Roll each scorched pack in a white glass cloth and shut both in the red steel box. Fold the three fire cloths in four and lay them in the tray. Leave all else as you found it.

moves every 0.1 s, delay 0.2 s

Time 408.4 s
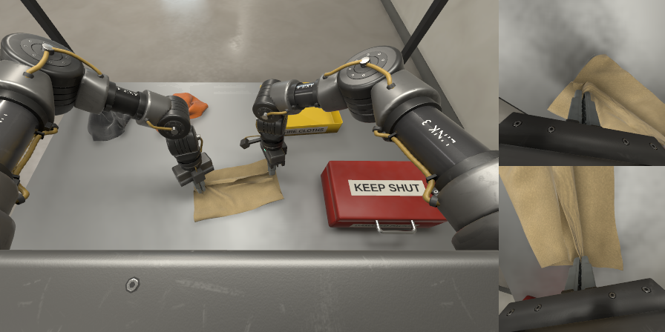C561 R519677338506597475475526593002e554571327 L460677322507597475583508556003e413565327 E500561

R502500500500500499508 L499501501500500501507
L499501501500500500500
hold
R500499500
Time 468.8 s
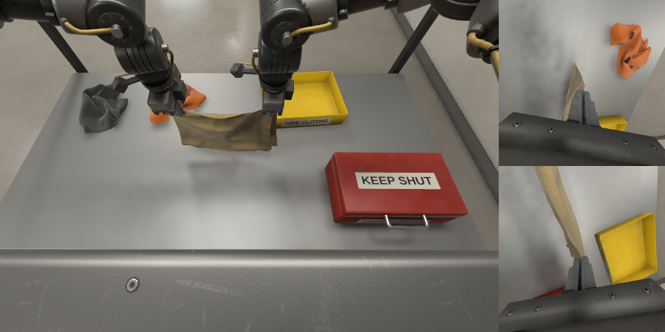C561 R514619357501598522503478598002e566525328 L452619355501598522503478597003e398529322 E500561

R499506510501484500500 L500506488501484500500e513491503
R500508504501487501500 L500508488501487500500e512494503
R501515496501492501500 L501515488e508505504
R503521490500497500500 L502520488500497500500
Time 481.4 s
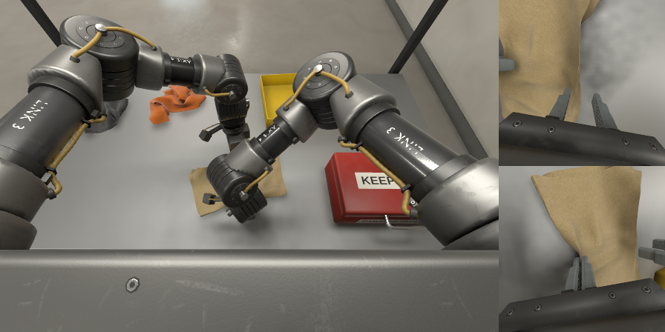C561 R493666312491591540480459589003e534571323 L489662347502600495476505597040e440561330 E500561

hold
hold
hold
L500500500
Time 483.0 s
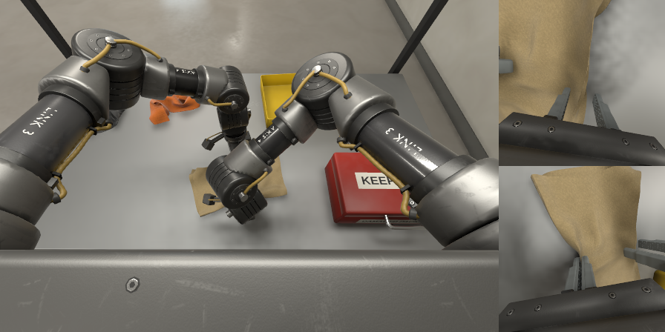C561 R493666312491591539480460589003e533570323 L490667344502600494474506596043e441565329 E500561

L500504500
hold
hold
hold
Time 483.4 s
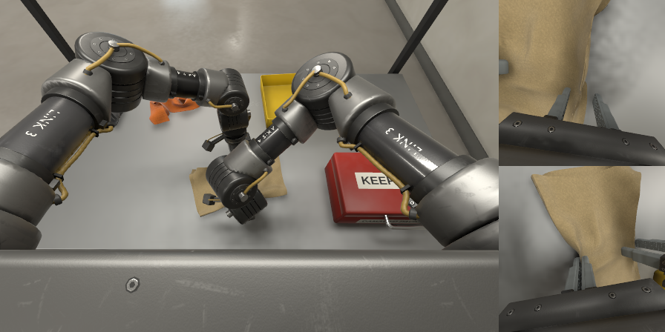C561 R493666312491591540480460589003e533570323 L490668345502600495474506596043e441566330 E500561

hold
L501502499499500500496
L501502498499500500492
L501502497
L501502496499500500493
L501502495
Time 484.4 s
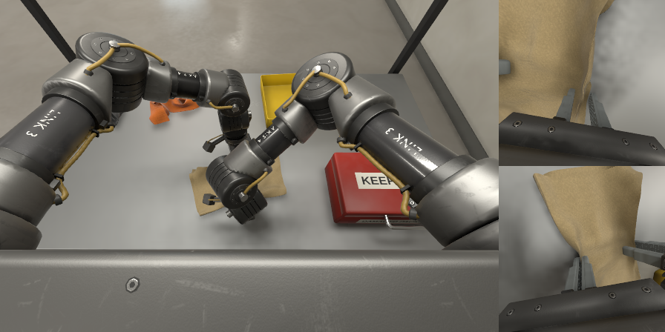C561 R493666312491591540480460589003e533570323 L490668344501600494473506596027e441566329 E500561

L501502497500501500496
L501502497
L501502497500500500495
L501502497
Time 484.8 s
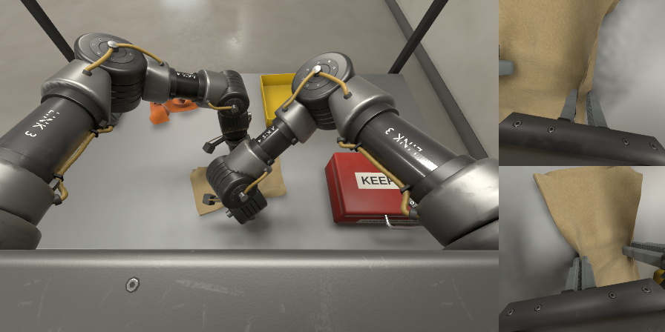C561 R493666312491591540480460589003e534570323 L491668343502600494474506596018e441566329 E500561

L500502497500500500493
L500502497500500500493
L500502496
hold
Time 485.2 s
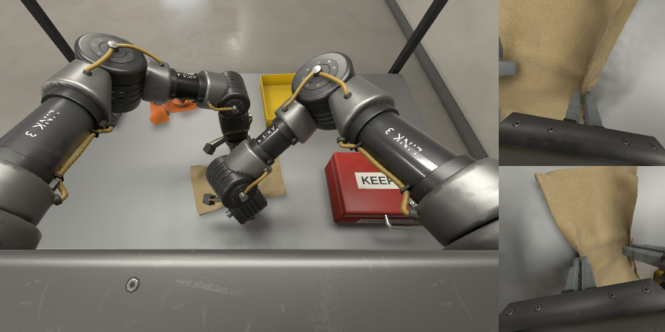C561 R493666312491591540480460589003e533570323 L491668342502600494474507596006e441566329 E500561

hold
L500502499500500500490
hold
hold
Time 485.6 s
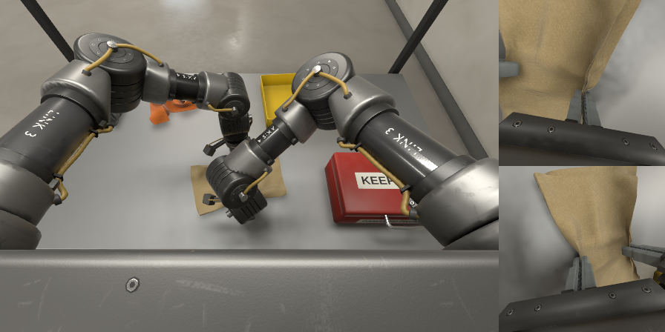C561 R493666312491591539480460589003e533570323 L491668341502600494474506596004e440566329 E500561

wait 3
R500500500500501499500 L500501499499501500500
R500498500499501498500 L500498499499502501500
R499497500499502497500 L500495500498502501500
R500495500498502496500 L500490500
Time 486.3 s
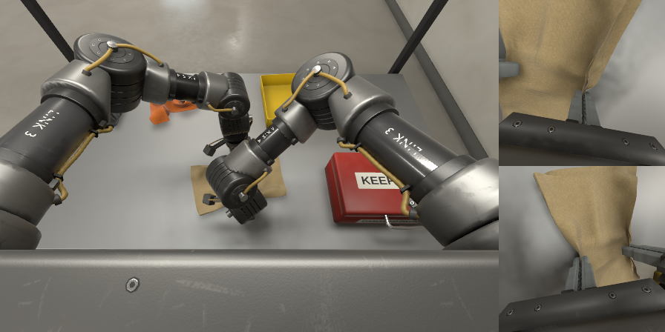C561 R493666312492592539480460589003e533570322 L491668341502600493474507596004e441566329 E500561

R500493500498502496500 L500486500498502500500
R500487501497501498500 L500481501498502500500
R500481501497501500500e501478505 L500477502497502500500
R502474502496501501500e502464507 L499472502496502499500
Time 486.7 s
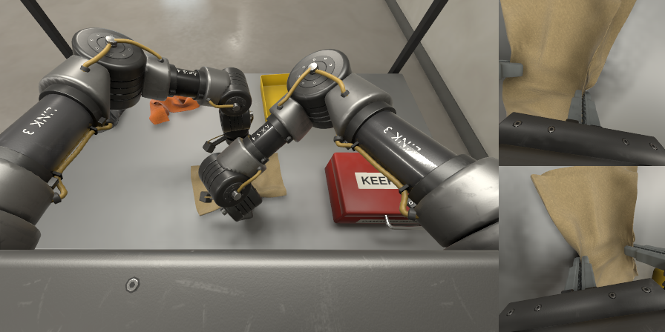C561 R493664311497593537481463591003e531567322 L491664341501600491477509597004e441562330 E500561

R502468502496501501500 L498469502496502499500
R502464502495500500500e509461507 L498466502497501499500
R502464502495499500500e508457505 L499465502497500499500
R504464504496496500500e512455504 L499464502497497499500
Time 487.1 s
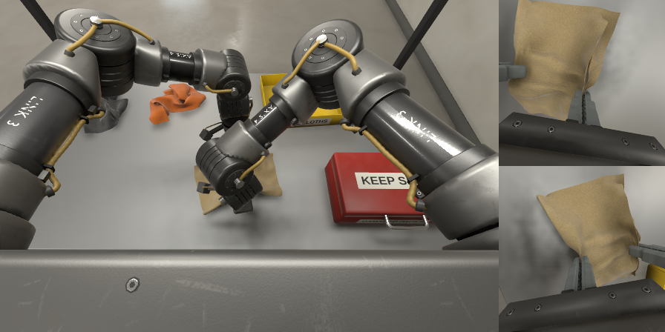C561 R493653312497595532482468593003e533553325 L490653341502599487479514597004e439554331 E500561

R507463504497493500500 L499463501497493499500
R510461504498490500500 L499461501498491499500
R512461505498489500500 L500461501498490499500e491469499
R514464505498490500500 L500464501498490499500e492468498
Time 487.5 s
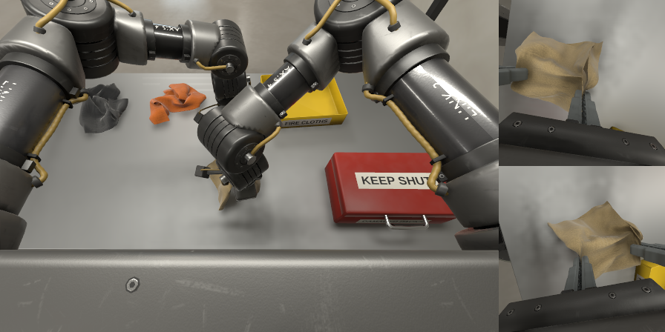C561 R495640314496596528477472593003e537541326 L490640342504599484475517595004e436548331 E500561

R515468505498490500500 L500468501498490499500e494472497
R515476505498488500500 L500476500498489499500e489486498
R513482506499486500500 L499482500499487499500e488492498
R512488506500485499500 L499488500500485498500e484498499
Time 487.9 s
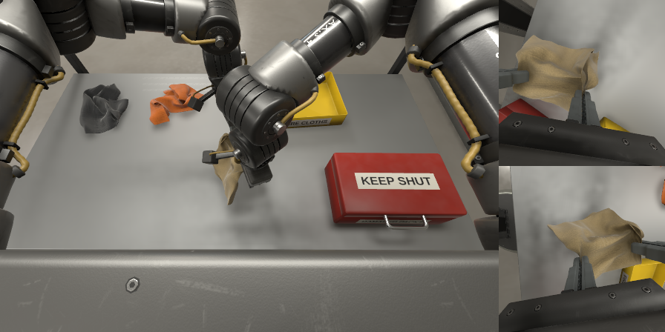C561 R500626315492597524464474590003e549529327 L490626343507598482463519591004e432537331 E500561

R511491506501483498500 L499491499501484498500
R511491506502482498500 L499491497501483498500
R511493506502482498500 L498493495501482499500
R511493506502483499500 L498493494501482499500
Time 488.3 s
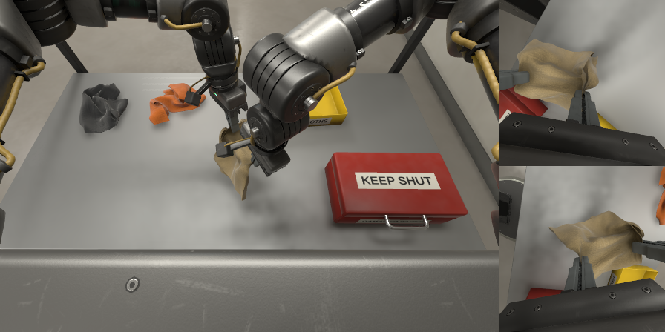C561 R505620318488597521444475579003e562524327 L490620342513598485444520581004e425535330 E500561

R511494506501483498500 L499494493502482498500
R510495506501482498500 L498495492502482498500
R510496507502482498500 L498496492501482498500
R510497506502483499500 L497497491501483499500
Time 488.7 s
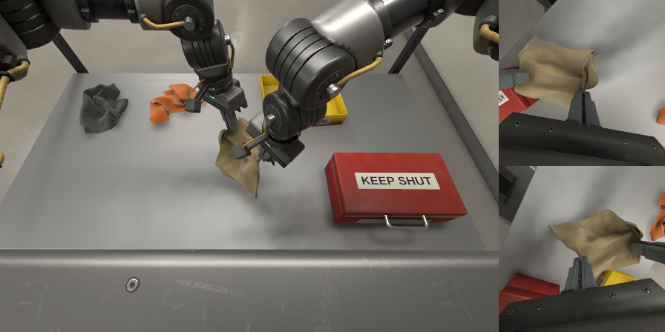C561 R509617320485597520426475563003e571523327 L489617340519598491427520565004e418536329 E500561

R509498506502484499500 L498498491501484499500
R507499504501488499500 L499499492501488499500
R505500503501492499500 L499499495501492499500
L499500497
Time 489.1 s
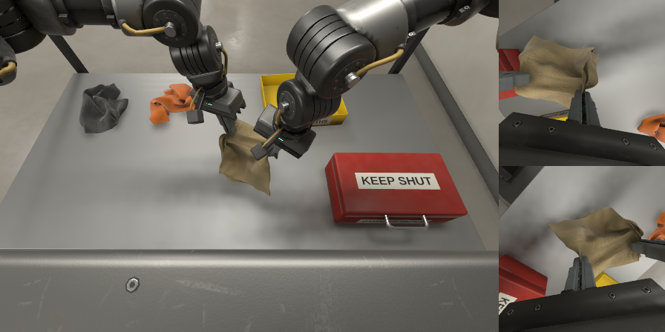C561 R513616323482597519414475544003e578524326 L488616337522598497414521547004e414537328 E500561

R500500501500498500500 L499500499500498500500
hold
hold
hold
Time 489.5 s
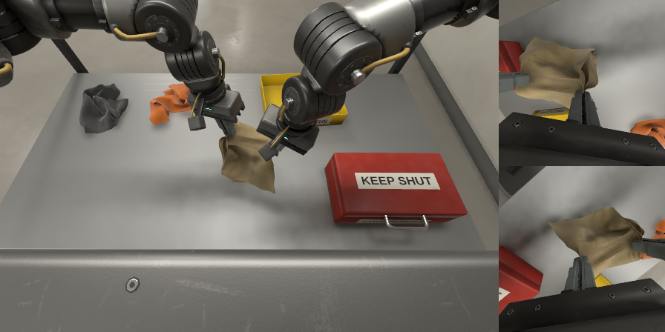C561 R514616323482597518411476539003e580524326 L488616336523597499412521543004e413537328 E500561

hold
hold
hold
hold
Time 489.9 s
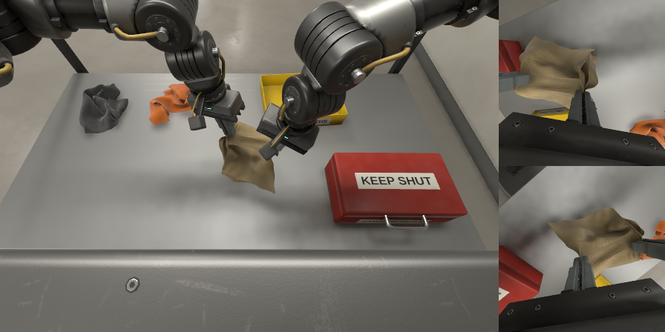C561 R514616323481597518411476539003e580524326 L488616336522597499412521543004e413537328 E500561

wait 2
R501498504501498499500 L501498502501498500500
R503496510503496499500e504495498 L501497505503496499500
R505494520506492499500e508493496 L502494510506492499500
R507492528508488498500e514495496 L503492514508488498500
R508491534510486498500e517497496 L505490518509486498500
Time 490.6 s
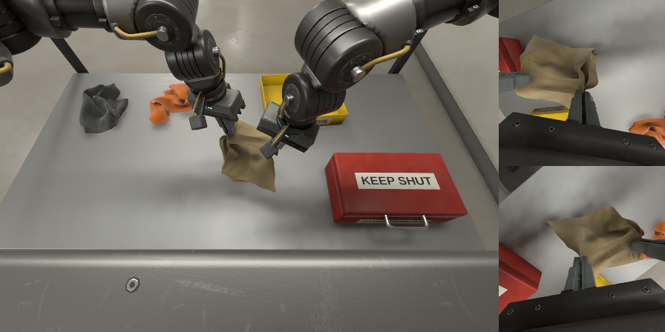C561 R514616325482597519410476537003e580524326 L488616337523597501411520541004e413537328 E500561

R509490536510485498500 L505490521510485498500
R508492537511485498500 L505492524511485498500
R508493538511485498500 L504493525511485498500
R507495539511485498500 L504495526511485498500
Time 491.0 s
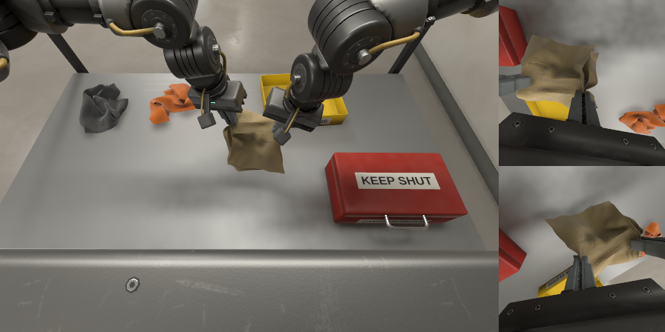C561 R518612339480594528404475514003e588522324 L490612344524595518405519525004e415535328 E500561

R506496540510486498500 L504496526510485498500
R505497540510488499500 L504498527510488499500
R505498541509490500500e512509498 L504499529509490500500
R505499541509492501500e512509498 L504499530509492501500
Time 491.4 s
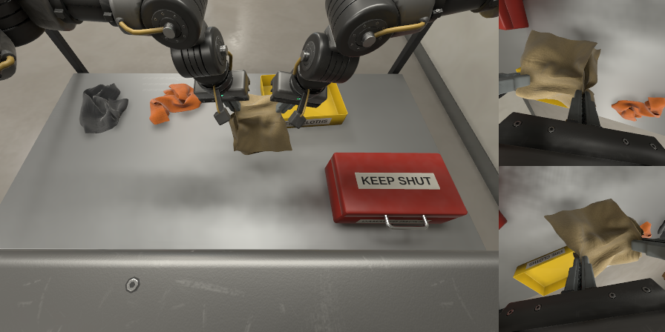C561 R520610354476590536403477492003e594525323 L491610355521591536402519508004e419534329 E500561

R505499542509492502500e511510498 L504499532509492501500
R504500542510492502500 L505499533509492502500
R504500543509492502500 L505501534509492502500e521501502
R504501543509493501500 L505501536509492501500e521502502
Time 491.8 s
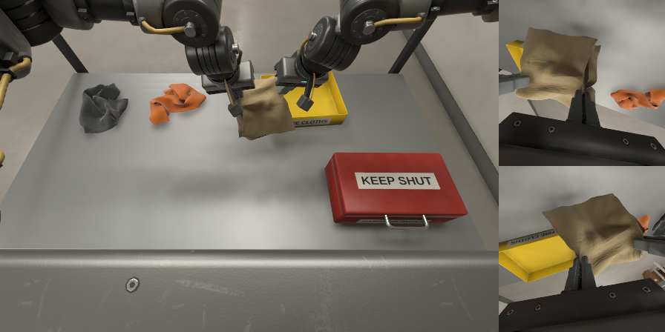C561 R522609371470585543405478478003e598529322 L493610367515586549402518499004e426535330 E500561

R503501544509493501500 L504501538509492501500
R502503542509493501500 L504502538509493501500
R501502540508493502500 L503502536508493501500
R501503531506494501500 L503502528506495501500
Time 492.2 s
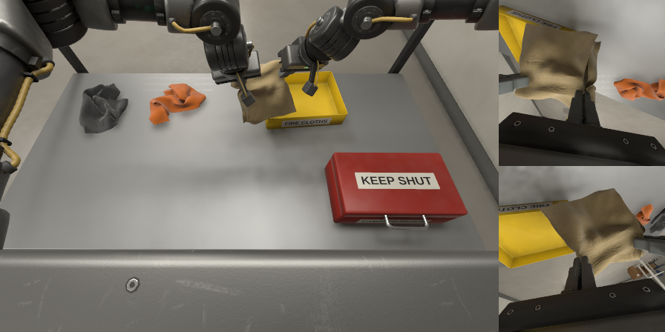C561 R524610388464579550408480466003e598535323 L495610381508580560402516491004e434536330 E500561

R501502521505496501500 L502502519504496501500
R500501510 L501501509
hold
L500499499501500500500
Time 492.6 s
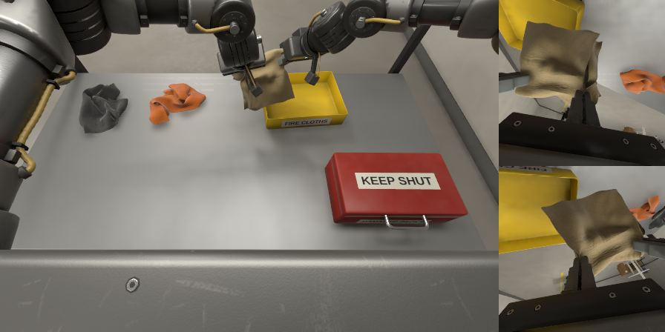C561 R524611399460575553411481459003e597538324 L496611391503576565402516486004e438538330 E500561

hold
hold
hold
B501500499
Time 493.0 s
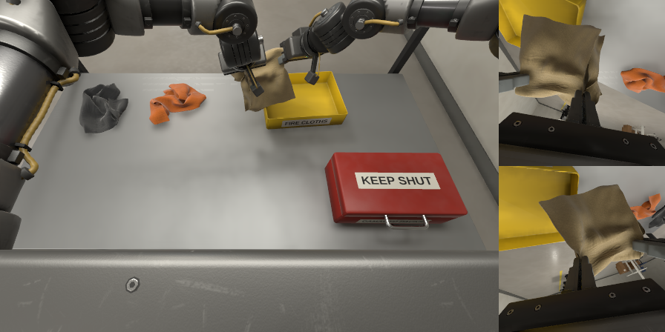C561 R524611400460574554411482458003e597539324 L496611392502575566402516485004e439539331 E500561

B509500490
B523500475
R502501502 L502502503 B537499459
L504504506 B545498449
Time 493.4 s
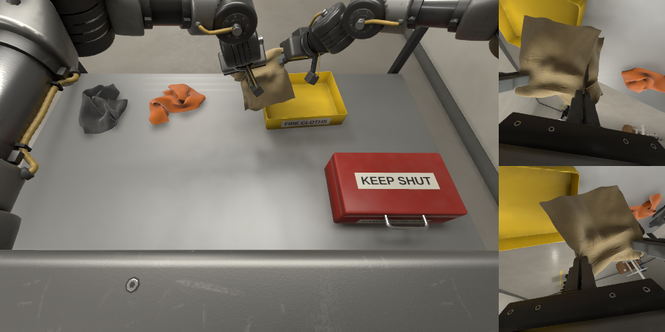C561 R524610400460574554411482458003e599539326 L496610392502574567402516486004e441539335 E500561

B546498448
R503501501 B540498456
B528499469
R497495494 B512499487
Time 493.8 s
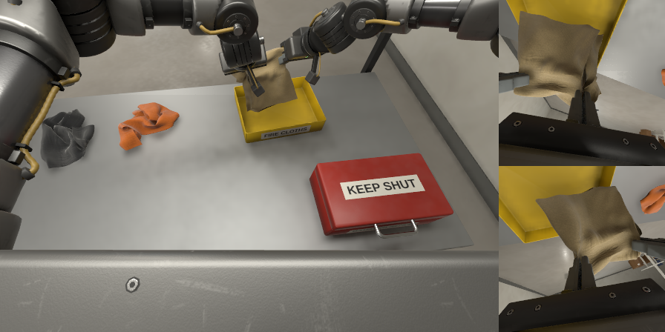C561 R524612399459574553411481458003e599538322 L496612391502575566402515485004e441539332 E500561

R494494491 L495495492
R495494491
hold
hold
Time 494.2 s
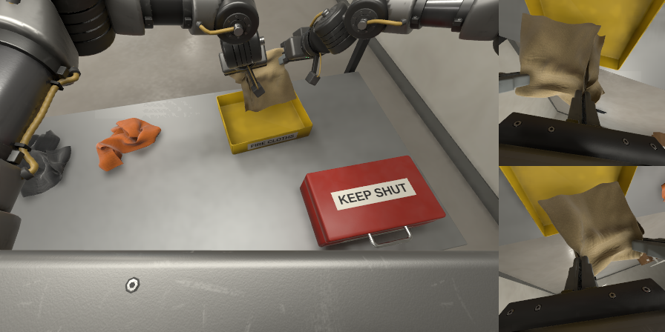C562 R524612397459574553411481458003e597538320 L496612390502575566402515485004e439538327 E500561

L502505506
hold
hold
hold
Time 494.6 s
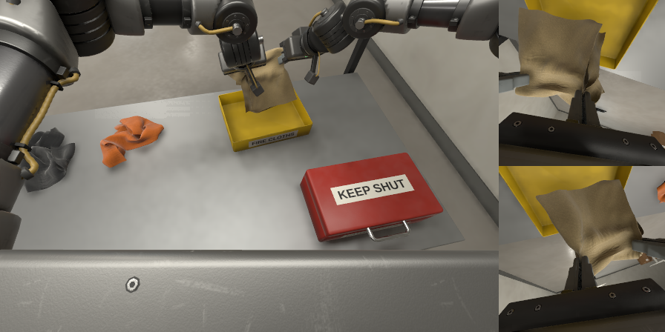C561 R524611399460574553411481458003e597539324 L496611392502575566402516485004e439539330 E500561

hold
hold
B500500500
hold
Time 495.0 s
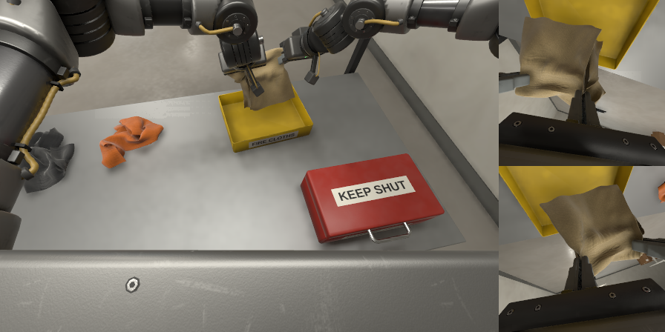C561 R524611400460574554411482458003e597539325 L496611392502575567402516485004e439539332 E500561

hold
hold
hold
hold
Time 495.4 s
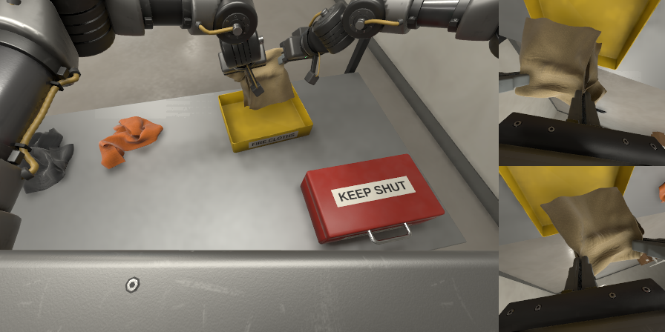C561 R524611399459574553411481458003e597539324 L496611392502575566402516485004e439539330 E500561

hold
hold
hold
hold
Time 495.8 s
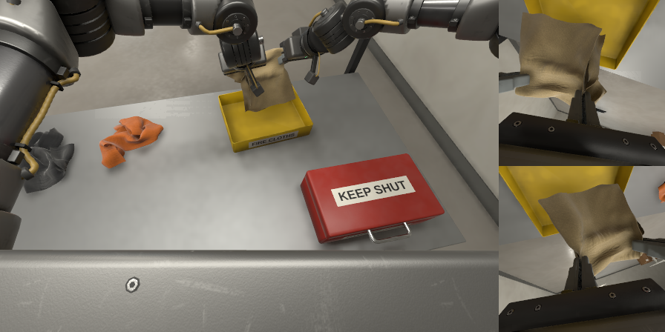C561 R524611399460574553411481458003e597539324 L496611392502575566402516485004e439539330 E500561

hold
hold
hold
hold
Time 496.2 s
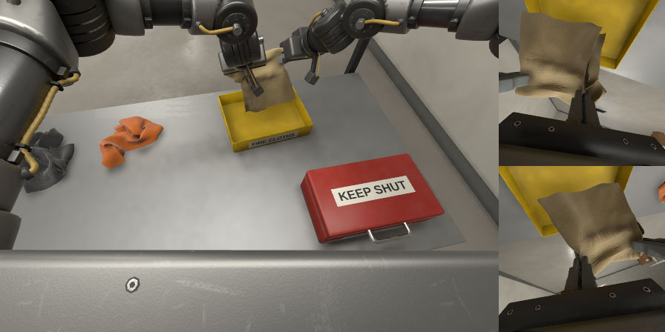C561 R524611400460574554411482458003e597539324 L496611392502575566402516485004e439539331 E500561

hold
hold
hold
hold
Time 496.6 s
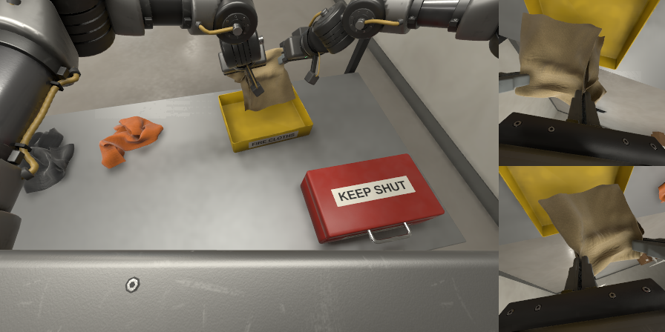C561 R524611400460574553411481458003e597539324 L496611392502575566402516485004e439539331 E500561

hold
hold
hold
hold
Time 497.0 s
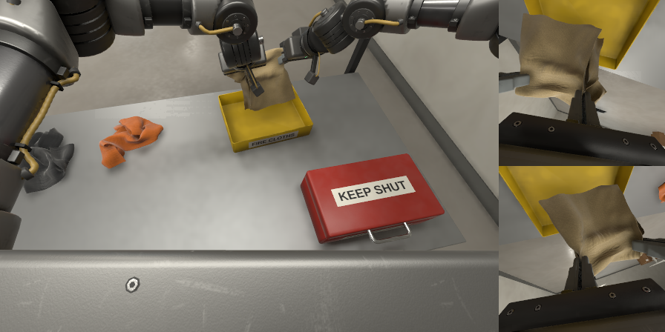C561 R524611400460574553411481458003e597539324 L496611392502575566402516485004e439539331 E500561

B502500500
B511500500
B522500500
B528500501
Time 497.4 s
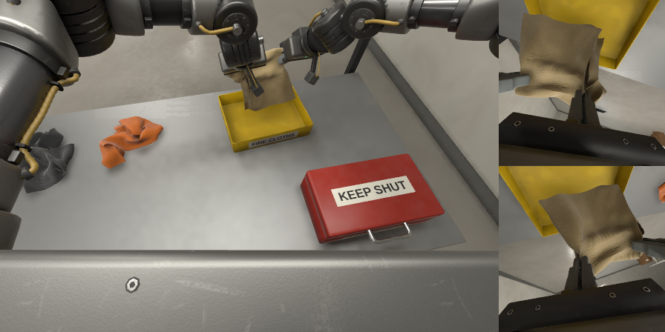C561 R524611400460574554411482458003e597539324 L496611392502575566402516485004e439539331 E500561

B523500502
hold
hold
hold
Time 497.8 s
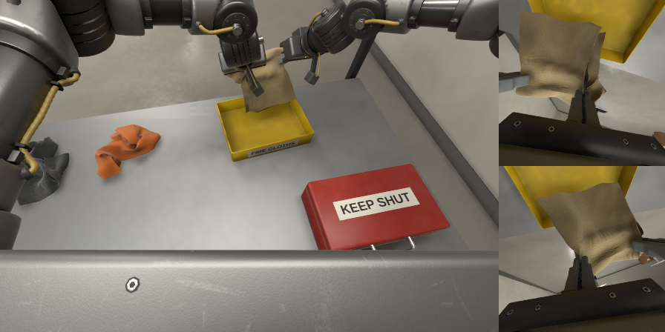C561 R524612399459575553411481458003e597539322 L496612391502575566402515485004e439539328 E500561

hold
hold
hold
hold
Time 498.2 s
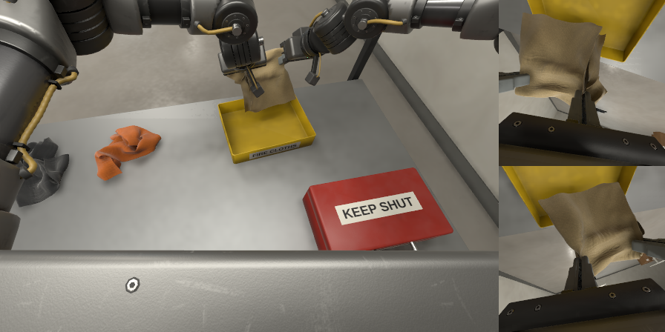C561 R524610399459574554411482458003e598538325 L496610391502574567402516486004e439539332 E500561

hold
hold
hold
hold
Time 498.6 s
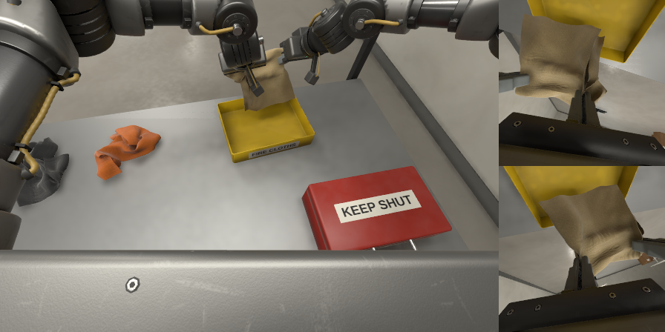C561 R524612399460574553411481458003e597539323 L496612391502575566402516485004e439539329 E500561

hold
R498502509501500500500 L497502509501500500500
R495501516503500501500 L494501516503500501500
R490500525506500502500 L490500525506500502500
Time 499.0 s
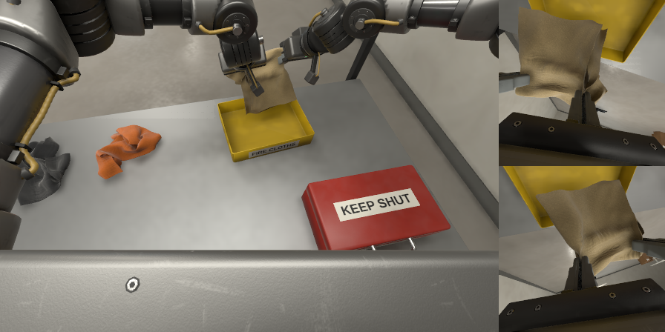C561 R524611400460574554411482458003e597539325 L496611392502575567402516485004e439539331 E500561

R486499532508500502500 L487499532508501502500
R485500537510500502500 L486501536509501502500
R486503536510500503500 L487503536510501502500
R489507533507500502500 L489507533508500502500
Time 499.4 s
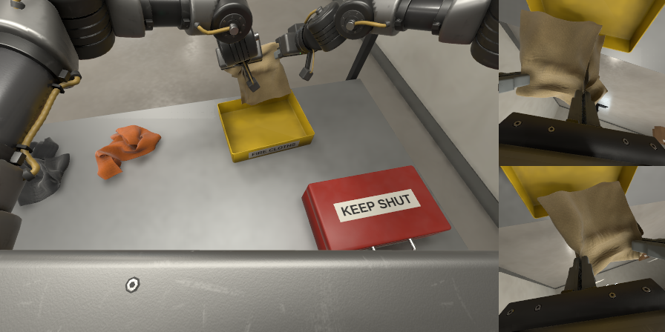C561 R520611410458569559412483457003e589544327 L492611403501569572402515487004e438541331 E500561

R492512528504501501500 L491511528
R494518523 L494517523
R494524519 L494524519
R496526512501500500500 L496526512
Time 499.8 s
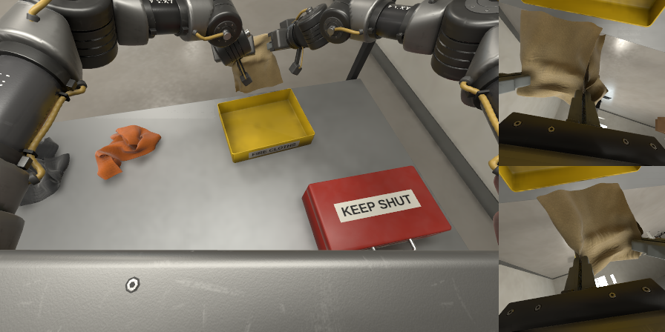C561 R516615422457563564412484456003e579552329 L488614415499563577402513488004e439546331 E500561

R498525506 L498525505
R501522500 L501523499
R502520496 L502520496
R502516493 L502516493
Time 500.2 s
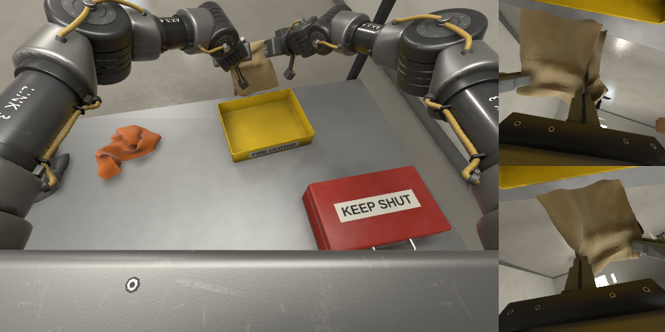C561 R515625427457562565412485456003e573560329 L487624419500563578402514488004e442554330 E500561

R502511490499500500500 L503510490
R504507484498500500500 L504507484499500500500e499499500
R507504478498500500500 L506505478498500500500e496496501
R508503474498500499500 L507503475497500499500e494496501
